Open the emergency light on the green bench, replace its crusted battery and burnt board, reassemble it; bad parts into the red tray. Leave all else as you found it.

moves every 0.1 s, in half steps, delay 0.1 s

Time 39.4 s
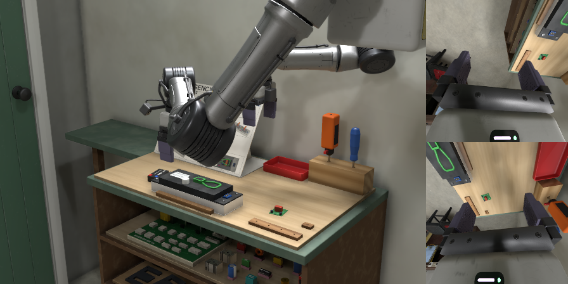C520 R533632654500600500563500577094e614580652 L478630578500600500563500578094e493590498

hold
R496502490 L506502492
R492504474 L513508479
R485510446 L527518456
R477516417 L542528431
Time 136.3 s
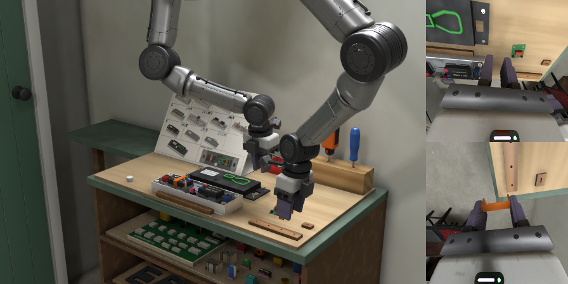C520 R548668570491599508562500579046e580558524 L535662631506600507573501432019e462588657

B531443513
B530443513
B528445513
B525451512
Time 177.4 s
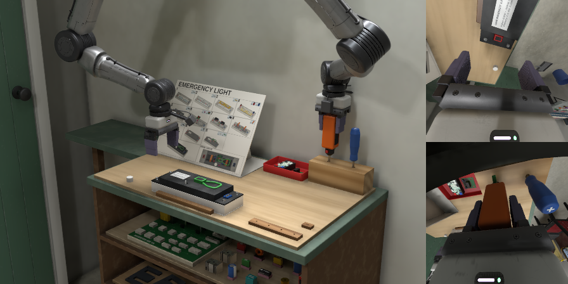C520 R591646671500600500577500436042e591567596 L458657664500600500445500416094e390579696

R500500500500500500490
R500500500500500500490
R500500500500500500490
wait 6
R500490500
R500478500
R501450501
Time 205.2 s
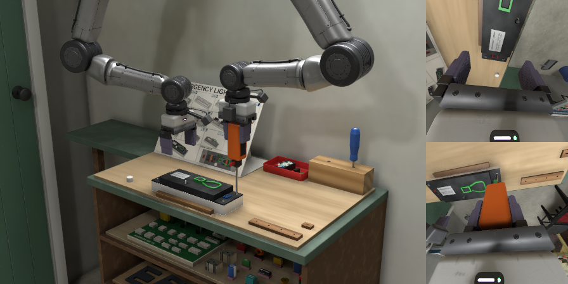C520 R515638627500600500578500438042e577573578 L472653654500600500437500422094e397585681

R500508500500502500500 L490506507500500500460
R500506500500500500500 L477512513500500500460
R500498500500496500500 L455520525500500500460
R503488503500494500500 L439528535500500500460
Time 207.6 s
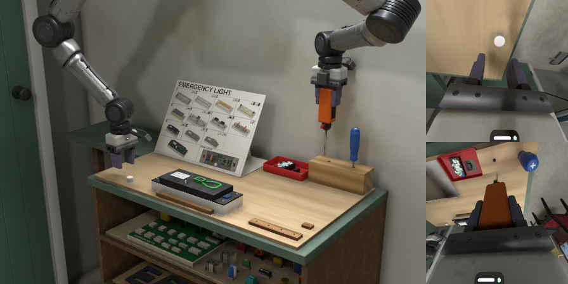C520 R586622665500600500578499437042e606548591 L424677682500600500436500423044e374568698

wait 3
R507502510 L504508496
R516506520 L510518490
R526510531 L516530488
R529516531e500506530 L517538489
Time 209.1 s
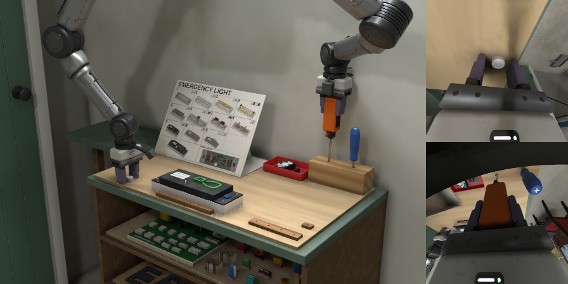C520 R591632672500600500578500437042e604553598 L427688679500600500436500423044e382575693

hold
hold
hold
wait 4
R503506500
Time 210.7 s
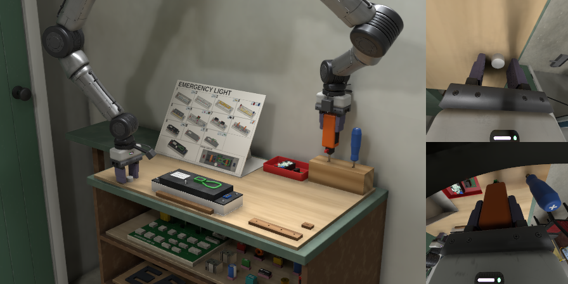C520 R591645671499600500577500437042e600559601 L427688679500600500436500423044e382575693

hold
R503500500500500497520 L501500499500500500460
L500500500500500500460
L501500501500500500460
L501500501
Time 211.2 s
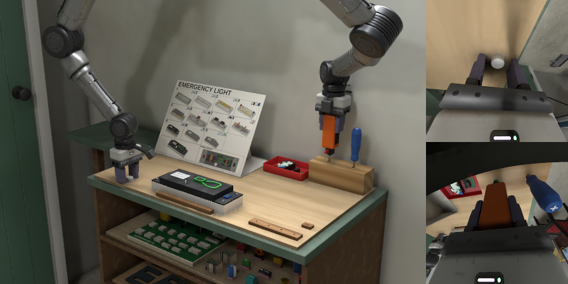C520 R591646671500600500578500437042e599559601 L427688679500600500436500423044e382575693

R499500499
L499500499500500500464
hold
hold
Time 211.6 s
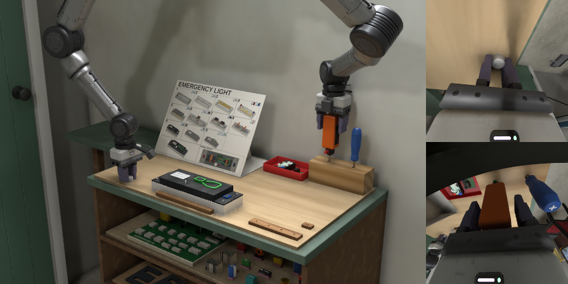C520 R591645671501600500577499437062e600559601 L427688679500600500436500423022e382575693

hold
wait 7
R493490493 L500488500
R484478482 L500472500
R469464466 L501450499
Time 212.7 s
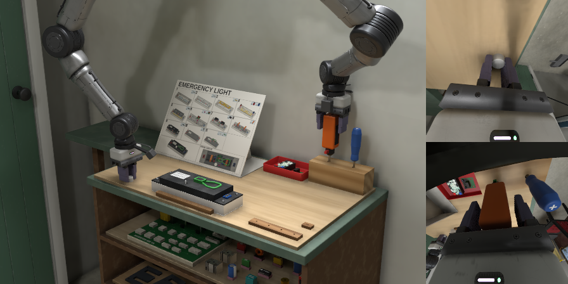C520 R591645671501600500578499437062e600559600 L427687679500600500436500423021e382575693

R455456452499500501532 L506434495
R440462439e510476449 L522434482
R429480430e502484449 L542444466
R420498427e490496452 L565460447
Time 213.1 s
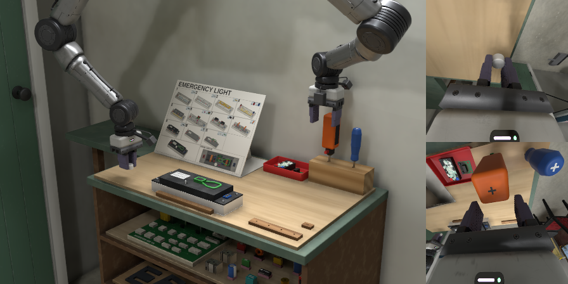C520 R582637662501600499577499437062e602554591 L429675678500600500436500423021e376570696

R415510424e482506454 L580472433
R413516425e477510458 L590480426
R413518425e476512460 L592482425
R413518425e472514461 L592482425
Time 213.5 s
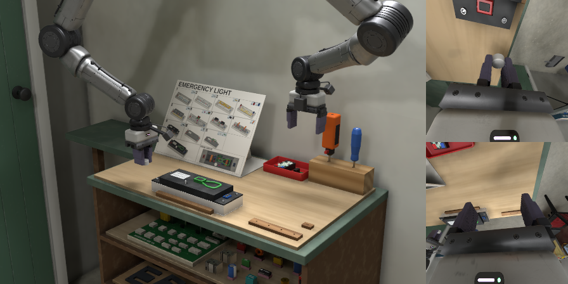C520 R565638646501600499577499437089e599555582 L444669666500600500436500423021e381576689

R413518425e469516461 L587484426
R413516425e466516464 L581488432
R415516427e463518463 L575494440
R419516431e462518465 L562500450
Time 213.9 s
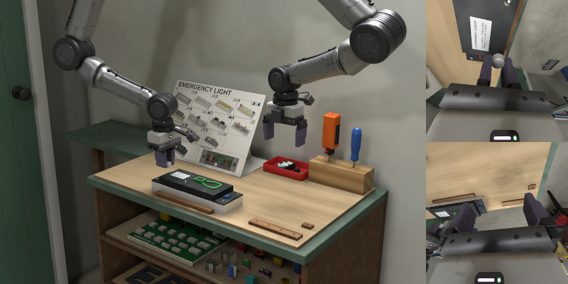C520 R547641630501600499577499437094e592558574 L463665651500600500436500423021e394584678

R426514438e464516471 L549506459
R443510454e472512476 L533508471
R464506471e482508484 L520506484
R483502485e493504493 L509502495
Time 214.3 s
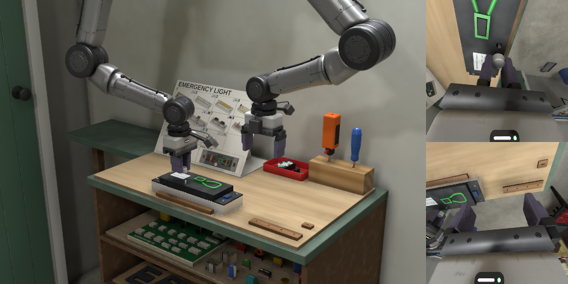C520 R532644617500600499577499437094e585561567 L474666642500600500436500423021e405588670

L501500499
hold
hold
hold
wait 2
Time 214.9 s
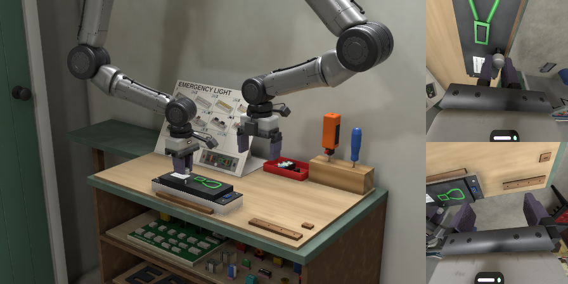C520 R530644615500600499578499437094e584562566 L475666641500600500436500423021e406588670

L500508500
L500518500
L500524500
L499524499
L499522499
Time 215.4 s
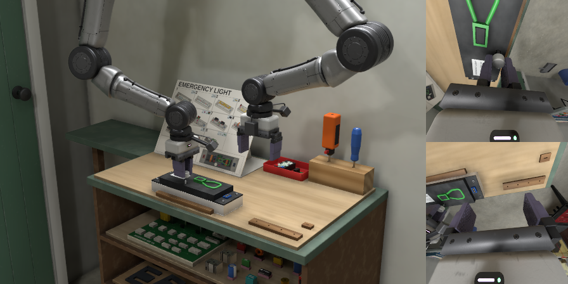C520 R530644615500600499578499437094e584562566 L475670641500600500436500423021e407589669

L500516500
L501514501
L499514501
L500514500
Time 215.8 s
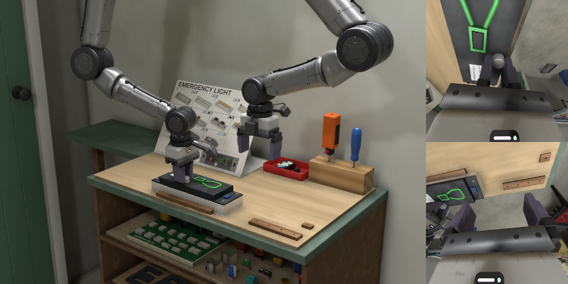C520 R530644615500600499578499437094e584562566 L475673641500600500436500423021e408589669

L500516500
L499520501
L499522501
hold
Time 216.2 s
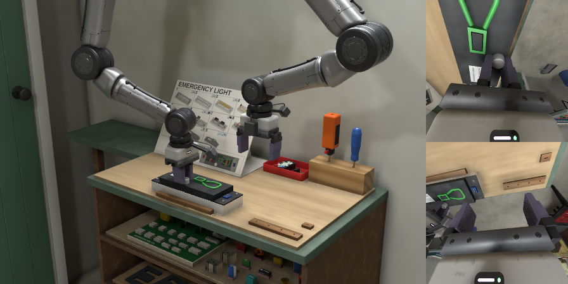C520 R529645615500600499578499437094e584562567 L475674641500600500436500423021e409589669

L500522500
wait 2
L500516500
L500512500
L500506500
L500502500500500500510
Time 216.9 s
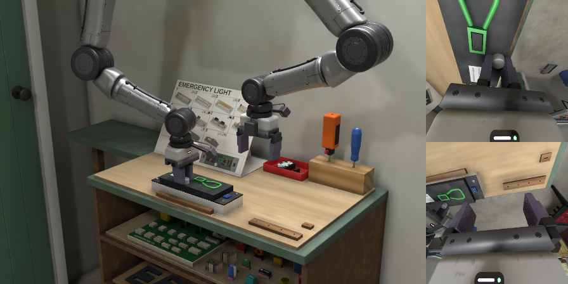C520 R530645615500600499578499437094e584562566 L475674641500600500436500423021e409589669

R500500500
hold
hold
L500500500
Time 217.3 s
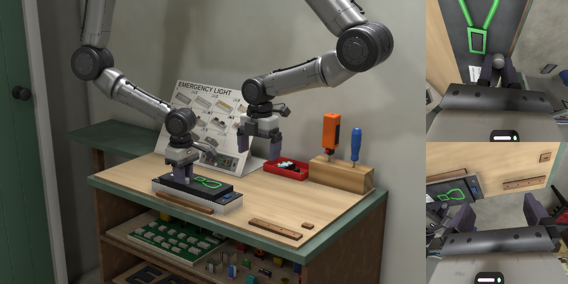C520 R530644615500600499578499437094e584562566 L475674641500600500436500423023e408589669

hold
hold
hold
L500492500
L499482501
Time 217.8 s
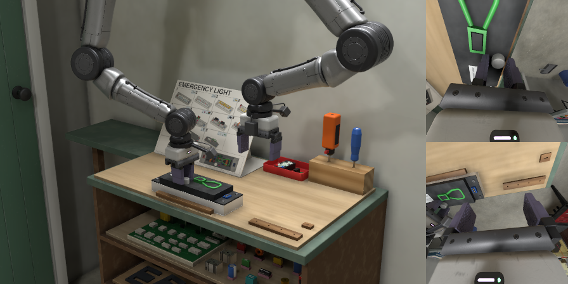C520 R530644615500600499578499437094e584562566 L475674641500600500436500423031e408589669

L491468508
L480458516501500501540
L462450533501500501540
L443448548500500500540
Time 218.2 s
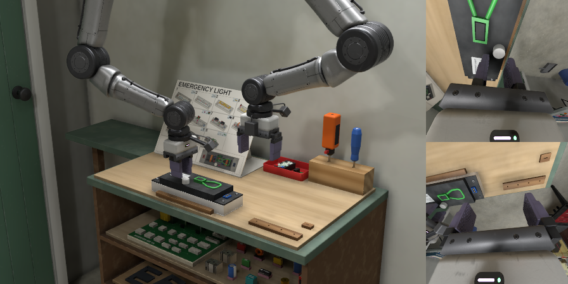C520 R530644615500600499578499437094e584562566 L473668642500600500436500423031e404588670

L427450560500500500540e422464560
L422452565500500500540
L421452568500500500540
L419452568500500500540
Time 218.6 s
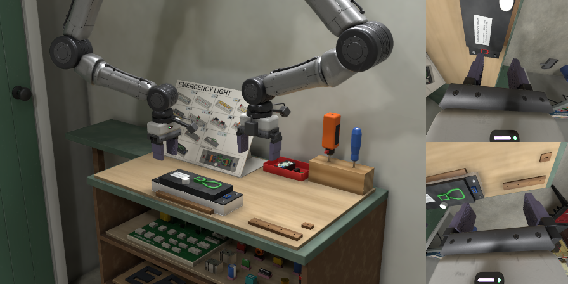C520 R530644615500600499578499437094e584562567 L459657653500600500436500423052e389581681

L423454564500500500533
L432460559
L449470545
L467480529
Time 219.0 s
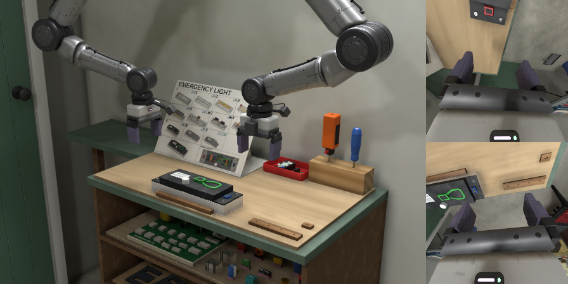C520 R530644615500600499578499437094e584562567 L442646668500600500436500423093e371566695

L484490512
hold
hold
hold
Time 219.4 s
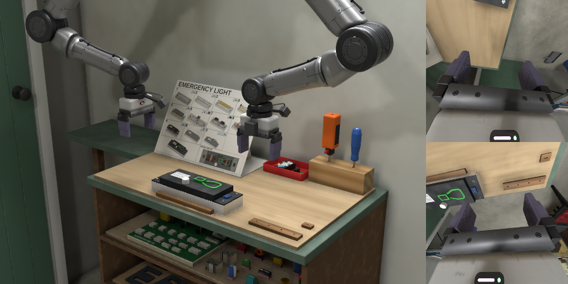C520 R530644615500600499578499437094e584562567 L439644670500600500436500423094e369564697

hold
hold
hold
hold
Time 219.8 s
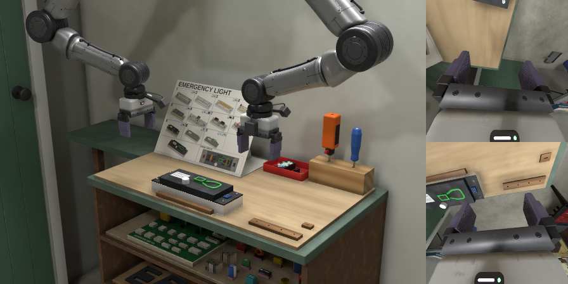C520 R530644615500600499578499437094e584562567 L439645670500600500436500423094e369564697

hold
hold
hold
hold
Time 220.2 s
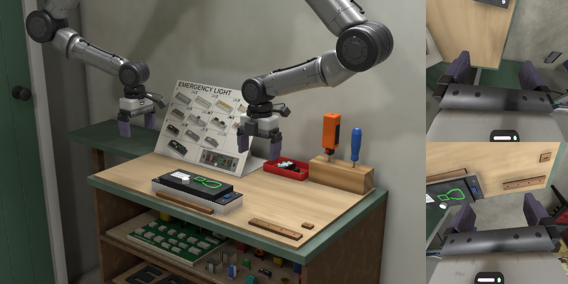C520 R530644615500600499578499437094e584562567 L439645670500600500436500423094e369564697

done
